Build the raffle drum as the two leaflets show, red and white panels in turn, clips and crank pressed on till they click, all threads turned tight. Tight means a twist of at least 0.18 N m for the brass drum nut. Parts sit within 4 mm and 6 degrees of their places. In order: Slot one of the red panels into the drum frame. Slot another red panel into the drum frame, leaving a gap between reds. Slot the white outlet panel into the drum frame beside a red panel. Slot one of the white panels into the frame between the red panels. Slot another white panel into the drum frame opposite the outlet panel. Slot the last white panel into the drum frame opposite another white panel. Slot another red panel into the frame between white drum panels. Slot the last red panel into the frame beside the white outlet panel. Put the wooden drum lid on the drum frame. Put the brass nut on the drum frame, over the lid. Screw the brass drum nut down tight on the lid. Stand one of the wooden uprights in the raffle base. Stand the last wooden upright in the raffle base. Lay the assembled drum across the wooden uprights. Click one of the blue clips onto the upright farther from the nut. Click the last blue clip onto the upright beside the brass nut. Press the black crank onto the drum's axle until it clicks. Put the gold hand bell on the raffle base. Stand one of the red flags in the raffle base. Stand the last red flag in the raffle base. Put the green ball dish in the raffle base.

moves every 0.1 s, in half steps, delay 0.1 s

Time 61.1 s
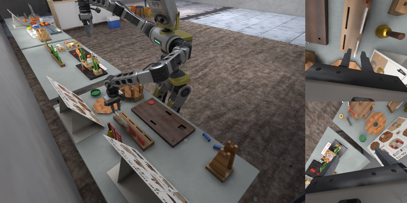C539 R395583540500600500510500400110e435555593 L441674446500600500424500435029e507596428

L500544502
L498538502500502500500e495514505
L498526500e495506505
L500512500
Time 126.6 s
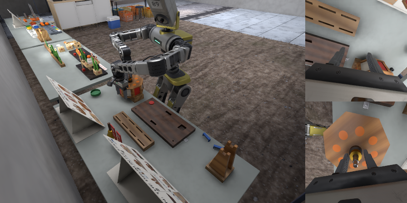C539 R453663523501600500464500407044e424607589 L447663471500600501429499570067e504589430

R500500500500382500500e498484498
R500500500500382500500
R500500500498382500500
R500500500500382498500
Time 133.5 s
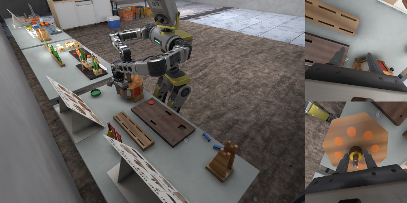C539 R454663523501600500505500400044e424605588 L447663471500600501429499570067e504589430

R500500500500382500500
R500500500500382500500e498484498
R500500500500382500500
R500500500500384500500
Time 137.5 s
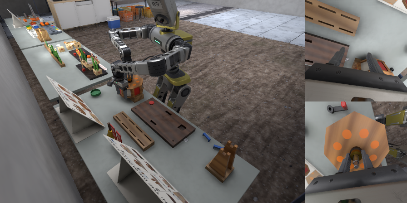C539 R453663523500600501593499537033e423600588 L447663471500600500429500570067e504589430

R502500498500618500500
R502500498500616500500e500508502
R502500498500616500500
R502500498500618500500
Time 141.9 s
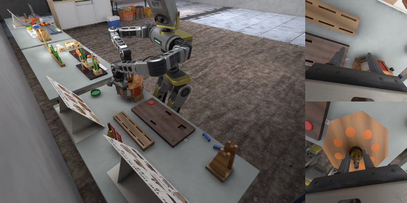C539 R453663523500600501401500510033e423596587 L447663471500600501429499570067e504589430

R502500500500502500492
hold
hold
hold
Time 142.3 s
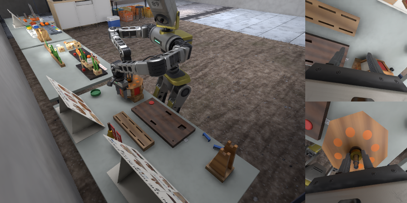C539 R453663523500600500401500511033e423596587 L447663471500600501429500570067e504589430

hold
R502500500500544500500
R502500500500588500500e500502500
R502500500500606500500
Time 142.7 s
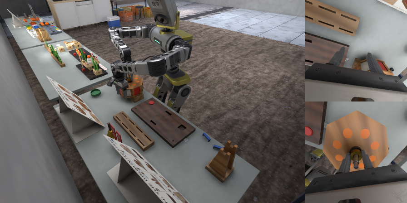C539 R453663523500600500405500532033e423597587 L447663471500600501429500570067e504589430

R502500500500608500500
R502500500500608500500e500500500
R502500500502608500500
R502500500502610500500
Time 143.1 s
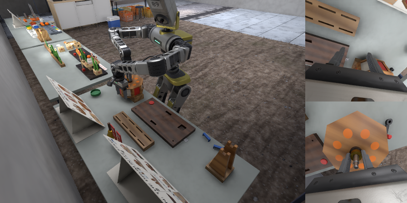C539 R453663523501600500455500590033e423597588 L447663471500600501429500570067e504589430

R502500500500610500500
R502500498500608500500
R502500498502608500500
R502500498502608500500e500502498
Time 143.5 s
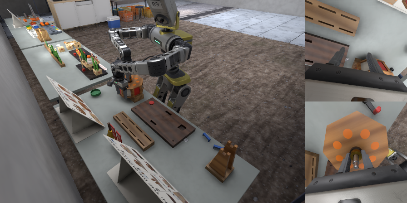C539 R453663523501600500533500594033e423599588 L447663471500600500429500570067e504589430

R502500498500610500500
R502500498500610500500
R500500500502608500500
R500500500502608500500
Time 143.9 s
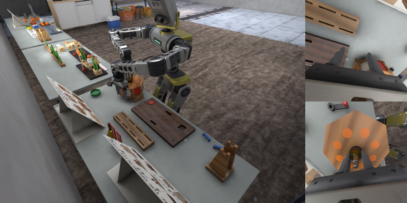C539 R454663523500600500591500542031e423600588 L447663471500600501429499570067e504589430

R500500500502608500500e500504500
R500500502502608500500
R502500502502604500500
R502500502502588498500
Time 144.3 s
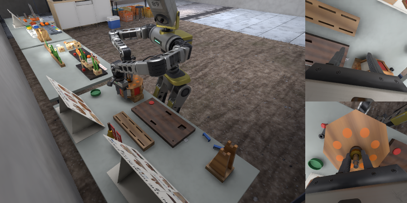C539 R453663523500600500593500464031e423602588 L447663471500600501429499570067e504589430

R502500500500572498500
R502500500500566500500
R502500500500564500500e501500496
R502500500500562500500
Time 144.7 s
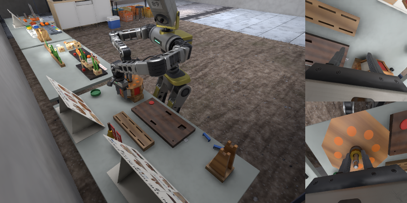C539 R453663523500600500561500421031e423604589 L447663471500600501429500570067e504589430

R502500500500562500500
R502500500500562500500
R504500497502562500500
R504500497502562500500
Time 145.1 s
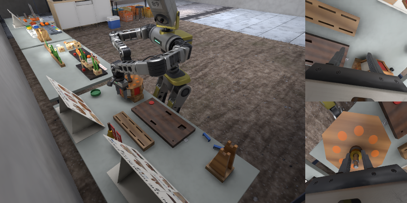C539 R453664523500600500519500402031e423605589 L447663471500600501429500570067e504589430

R504500497500562500500
R504500497500564500500e500504500
R504500497500564500500
R504500497500562500500
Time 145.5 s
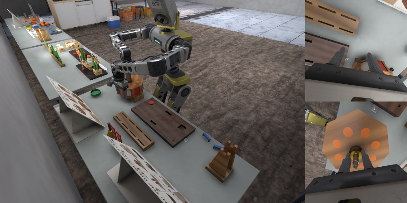C539 R453664523500600500472500404031e424607589 L447663471500600500429500570067e504589430

R504500497500558500500
R504500497500536498500
hold
hold
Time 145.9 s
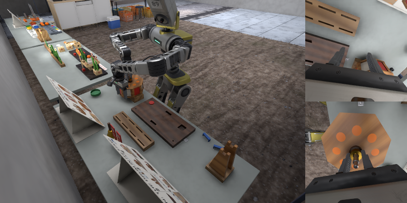C539 R453664523500600500442500419031e424608589 L447663471500600500429500570067e504589430

R500500500500500500500
hold
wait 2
R500500500500498500513
hold
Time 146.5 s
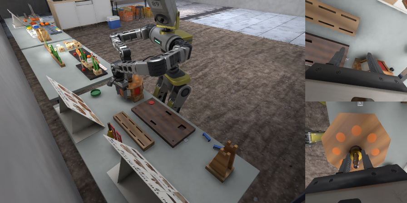C539 R453664523500600500441500419031e424608590 L447663471500600501429499570067e504589430

R500500500500500500500
hold
R500500500500498500500
R502500498500462500500
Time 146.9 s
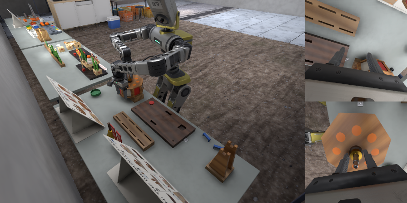C539 R453664523500600500442500419044e424608590 L447663471500600501429499570067e504589430

R504500497500418500500
R502498498500394500500
R500498498500390500500
R500500500500390500500e498486498
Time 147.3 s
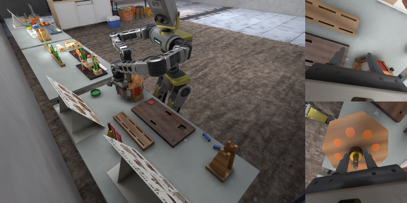C539 R454663523501600500498500400044e424607589 L447663471500600501429499570067e504589430

R500500500500390500500
R500500500500388498500
R500500500500388498500
R498500500500390500500e498484498
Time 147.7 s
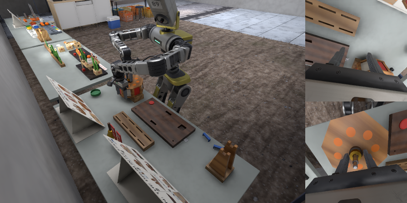C539 R454663523501600500572499431044e423605588 L447663471500600501429499570067e504589430

R500500500498390500500
R500500500498388500500
R500500500500392500492
R500500500500426500500
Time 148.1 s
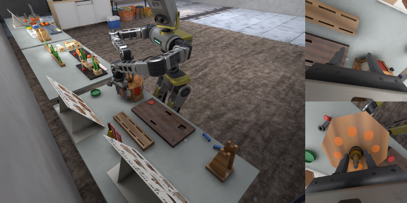C539 R453663523501600500600499505044e423602588 L447663471500600501429499570067e504589430

R500500500500470500492
R500500500500494500500
R500500500500500500492
hold
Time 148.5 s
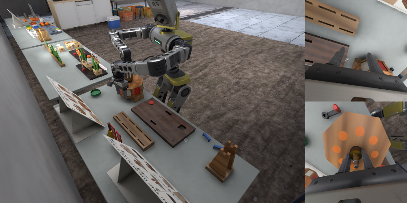C539 R454663523501600500596499528032e423602588 L447663471500600501429499570067e504589430

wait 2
R500500500500532500500
R500500500500564500500e500498500
R500500500500572500500
R500500502502568500500
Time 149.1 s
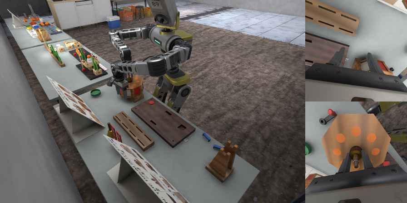C539 R453663523501600500600499505032e423602588 L447663471500600501429499570067e504589430

R500500502502566500500
R502500500500564500500
R502500500500564500500
R502500500500566500500
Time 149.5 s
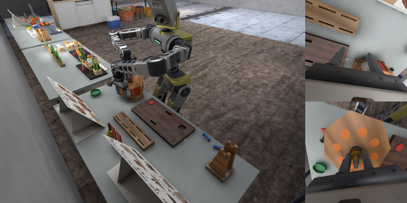C539 R453663523501600501591500458031e423603588 L447663471500600501429500570067e504589430

R500500500500492500500
hold
hold
R500500500500500500492
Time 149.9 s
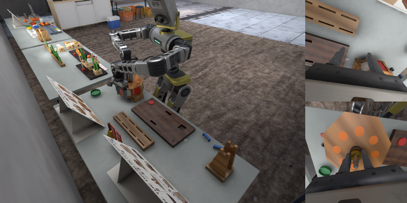C539 R453663523500600501587500451032e423604588 L447663471500600501429499570067e504589430

hold
hold
hold
R500500500500506500490
R500500500500510500500
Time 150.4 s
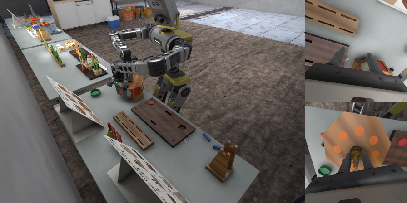C539 R453663523500600501587500451031e423604588 L447663471500600501429499570067e504589430

hold
hold
R500500500500506500500
hold
hold
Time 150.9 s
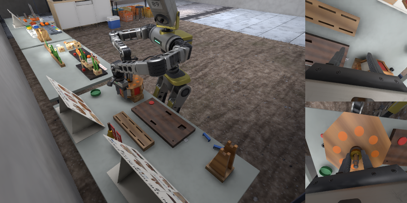C539 R453663523500600501586500449031e423604588 L447663471500600501429499570067e504589430

hold
hold
hold
hold
